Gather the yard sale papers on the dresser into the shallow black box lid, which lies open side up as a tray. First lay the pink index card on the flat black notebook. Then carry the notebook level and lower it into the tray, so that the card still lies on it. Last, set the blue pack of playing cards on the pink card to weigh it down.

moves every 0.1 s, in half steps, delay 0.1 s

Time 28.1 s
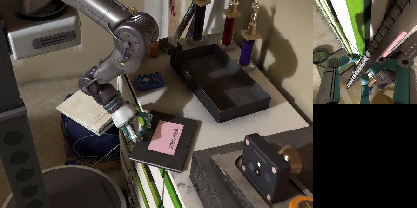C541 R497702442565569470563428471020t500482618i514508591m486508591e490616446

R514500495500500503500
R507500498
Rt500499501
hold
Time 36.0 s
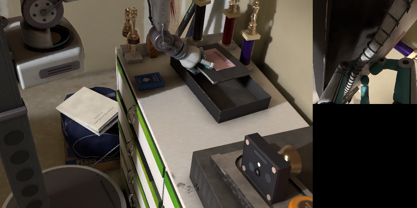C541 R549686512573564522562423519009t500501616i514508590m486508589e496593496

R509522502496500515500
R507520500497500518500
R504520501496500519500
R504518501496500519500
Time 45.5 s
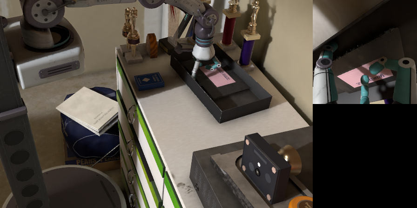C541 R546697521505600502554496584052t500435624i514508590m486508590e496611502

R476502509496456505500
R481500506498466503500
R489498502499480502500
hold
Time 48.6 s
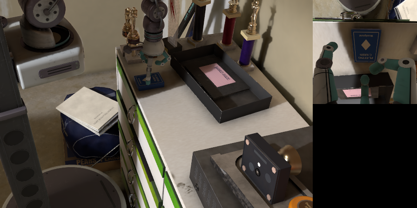C541 R502689511500600500521500598052t500435624i514508590m486508590e486575504

R500504497500500500500
hold
hold
Ri500500503m500500502
Rt500499500i505503516m495503516
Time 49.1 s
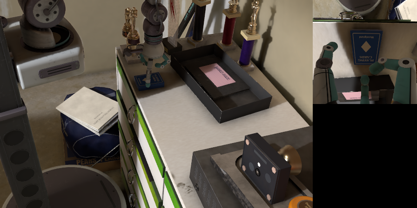C541 R502690511500600500521500598052t500435624i514508590m486508590e487578504

Rt500498499i522513530m478512531
Rt500497500i539522529m462522530
Rt500498500i536521517m464521517
Ri523513504
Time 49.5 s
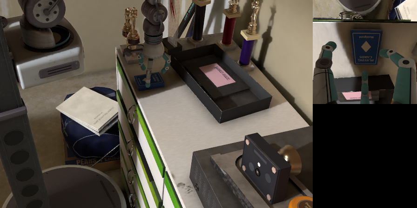C541 R502690511500600500521500598097t500432623i542524624m458524624e487578504

Ri511506498m488507498
hold
Rm497502499
R498500499t500509500i492495500m509495500
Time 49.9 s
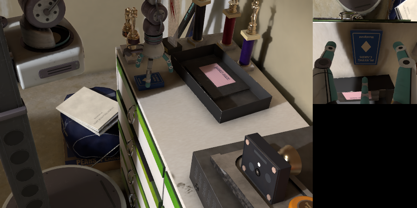C541 R502690511500600500521500598119t500432624i558534623m441534623e487578504

R498506499t500512500i490494500m511494500
R498510499t500511500i491495500
R500510500t500504501i494496502m506497502
R500510500501502498500t500498500i499499500m501499500
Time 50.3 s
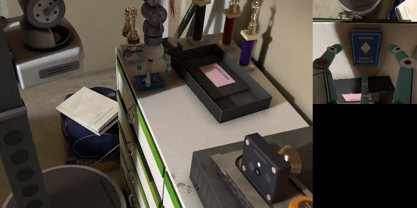C541 R501691511500600500521500598099t500444624i549528624m452528623e487579504

R498510499t500498499
R498510499t500501499
R500512500t500506500i493496500m508496500
R500512497t500516500i480488499m520488499
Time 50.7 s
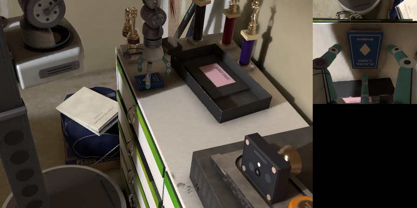C541 R501694511500600500522500598097t500443624i547527624m453527624e488581505

R500510497t500500499i502501499m498501499
R500510497t500495499m492505499
R500512497i512507499m488507499
R500510497i505503500
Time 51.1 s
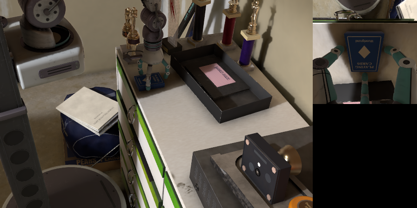C541 R501696511500600500522500598092t500446623i545526623m455526623e489583506

Rm498501500
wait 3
Rt500506500i497498500m505497500
hold
Ri497498500
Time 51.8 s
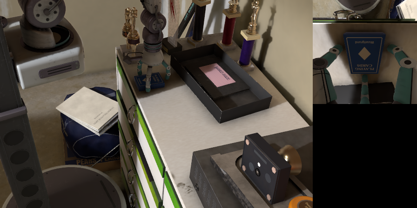C541 R501697511500600500522500598096t500446623i548528624m453527623e489584506

Ri497498500m505497500
Ri497498500m505497500
Rt500501500i497498500m505497500
Rt500503500i496498500m505497500
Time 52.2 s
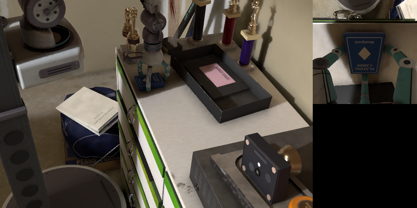C541 R501697511500600500522500598085t500450623i544525623m459524623e489584506

Rt500503500i496498500m505497500
Rt500503500i496498500m505497500
Rt500503500i496498500m501500500
Rt500503500i496498500
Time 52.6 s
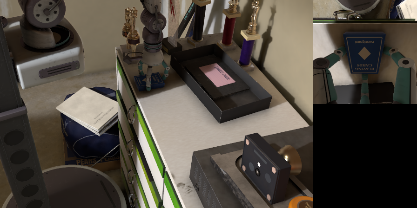C541 R501697511500600500522500598076t500453623i540523623m464521623e489584506

Rt500504500i496498500
Rt500501500i498499500m503498500
Rt500504500i493496499m508495499
Rt500508499i488493498m512493498
Rt500510499i487493498m512493498
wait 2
R501476498500502500500
R504450498500504500500
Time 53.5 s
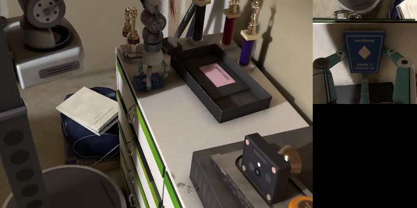C541 R501697511500600500522500598070t500456623i537521623m467519623e489584506

R504428498500506500500
R508418499500508500500
R520422500500516500500
R533434502500524500500
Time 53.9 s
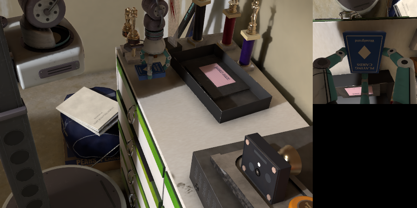C541 R503684511501600500526500597070t500456623i537521623m467519623e484573503

R543456502501532498500i489492499
R549480504501536498500i489492499
R552496504501536498500i489492499
R551500506502536497500i489492499
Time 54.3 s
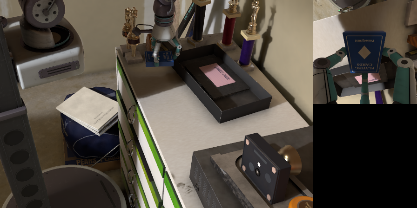C541 R511674512501600500546499589070t500456623i537521623m467519623e483568500

R549500504502536497500i489492498m510494498
R549500504502536497500i489491498
R552502504502536497500i489491498
R552502504504536495500i490491498
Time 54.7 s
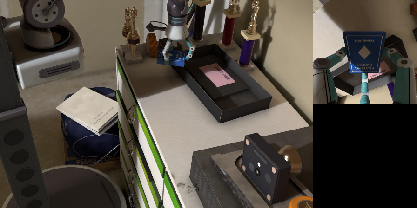C541 R522674514503600501568497573070t500456623i537521623m467519623e486573499

R551500506504536495500i490491498m510493498
R551500506502536497500i490491499
R552500504504536498500i490491499
R552500504504536495500i490491499
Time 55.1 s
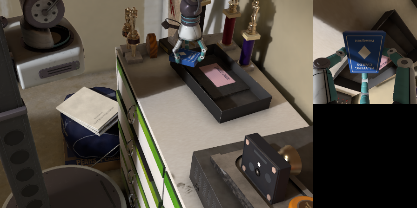C541 R533675515505600502585495552070t500456623i537521623m467519623e490580499

R551500506504534495500i490490498m510493498
R552502507505534496500i490490498m510493498
R554502505504536498500i490490498m510493498
R554502505505536496500i490490498m510493498
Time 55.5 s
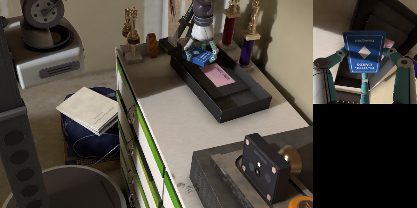C541 R545675517508600503596492528070t500456623i537521623m467519623e494588499

R551508506506536495500i490490498m510493498
R546514505506534495500i490490499m509493499
R534524505505528494500i490490499m509493499
R520528503506520492500i490490498m509493498
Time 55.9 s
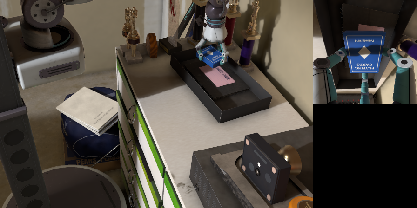C541 R556678518511599504599489501070t500456623i537521623m467519623e497604499

R509518502i490490498m509493498
R503506500502504497500i490490498m509493498
Ri490490498m509493498
Ri491490498m509493498
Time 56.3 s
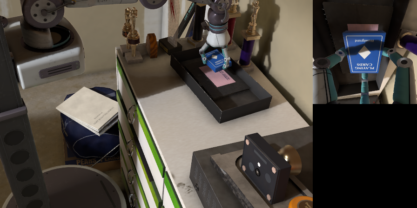C541 R559682519515599505599486491070t500456623i537521623m467519623e498610499

Ri491490498m509493498
Ri491489498m509493498
R497496498i490489498m509494498
Ri491489498m508494498
R498496499i491489498m508494498
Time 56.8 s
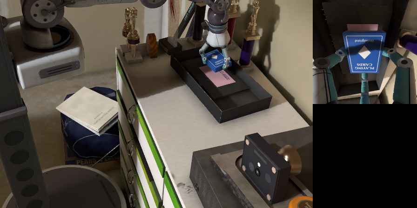C541 R558682519515599505599486491070t500456623i537521623m467519623e498609499

Ri491489499m508493499
Ri491489499m508493499
Rt500510500i491489499m508493499
R498504499i491489498m508493498
R498516499501500498500i490489498m508493498
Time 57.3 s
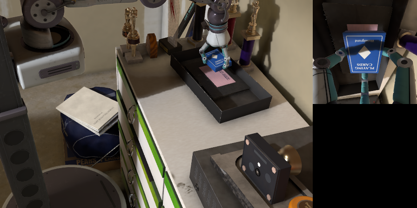C541 R559682519515599505599486491070t500456623i537521623m467519623e497609499

R498528499502500497500i490489498m508494498
R498536499501500496500i491489499m508494499
R498534499i491489499m508494499
R498524499501500498500t500510499i491489498m508494499
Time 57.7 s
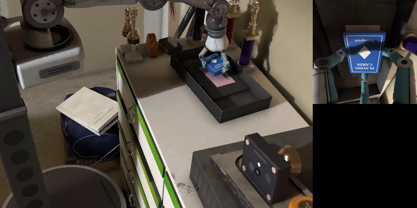C541 R559687519517598506598484491070t500456623i537521623m467519623e497612499

R498516499i490488498m508494499
R500508497i490488498m508494499
R500504497i491488499m508494499
Ri491488499m508494499
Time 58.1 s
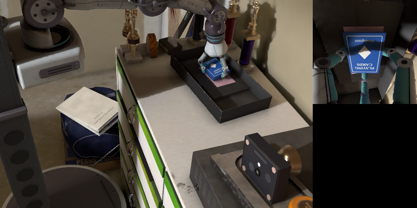C541 R559691519517598506598483491070t500456623i537521623m466519623e497616499

Ri490488498m508494498
Ri490488498m508494498
Ri490488498m508494498
Rt500505500i495494500m504497500
Rt500501500i500500501m500500501
Rt500498500i502501500m498501500
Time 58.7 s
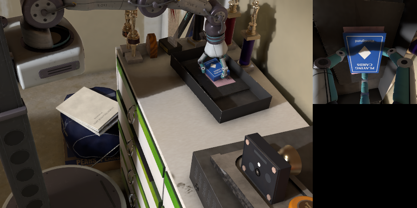C541 R559692519517598506598483491071t500456623i537521623m466520623e497616499

R500500497t500496500i503502500m497502500
Rt500490500i508505499m488507499
Rt500491500i508505500m489506500
Rt500496500i505503500
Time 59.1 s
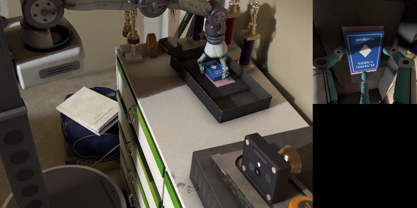C541 R559692519517598506598483491085t500449623i543525623m459524623e497616499

hold
Rm499500500
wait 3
R497480498t500493500i505503500m494503500
R494460498t500486501i513508500m486508500
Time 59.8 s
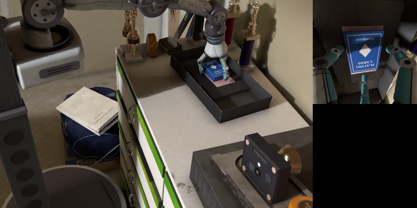C541 R559692519517598506598483491093t500447623i546527624m454526623e497616499

R491444496t500488500
R485434494
R471428488t500496499
R455424484
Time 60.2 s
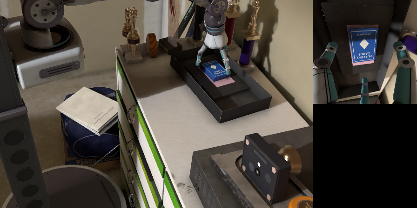C541 R557681519518598506598483491119t500434624i559534623m440534623e497602499

R440422477
R432426474500500500500
R438440476
R452456481
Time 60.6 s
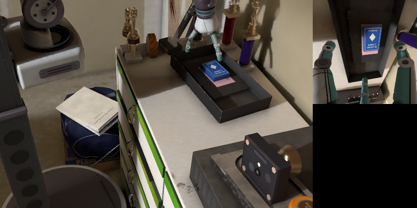C541 R546665515518598506598482491119t500431623i559534623m440535623e490577496

R473476490
hold
hold
hold
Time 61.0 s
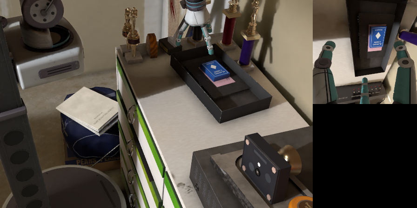C541 R539659513518598506598482491119t500431623i559534623m440535623e485569495

hold
R500498497
hold
hold
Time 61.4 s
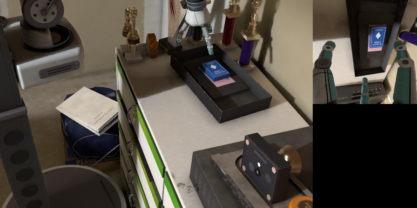C541 R539659513518598506598483491119t500431623i559534623m440535623e485569495

hold
hold
hold
hold
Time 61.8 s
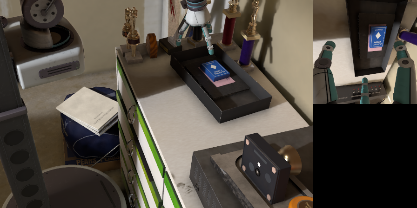C541 R540659513518598506598483491119t500431623i559534623m440535623e485569495

done
